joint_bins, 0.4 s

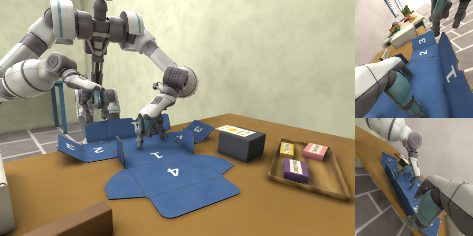R joints 33 42 -26 131 25 -60 13, 602 -141 90, 32 3 -95, 79 54 28, 39, tips 22 17 153, 21 99 155, 8 54 93. L joints 68 28 -50 89 64 -65 -24, 751 19 20, 0 -1 -100, -43 90 -1, 75, tips 21 8 153, 21 -121 155, 8 -54 86. Torso joints 467. Base. Camera 1387 -275 276, -82 52 -24, 53 85 4

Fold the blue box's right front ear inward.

130 120 121 100 124 149 118 83 128 128 128 128 128 128 128 128 128 128 128 128 128 128 128 128 130 128 126 128 128 129 128 128 128 127 128 128 128 128
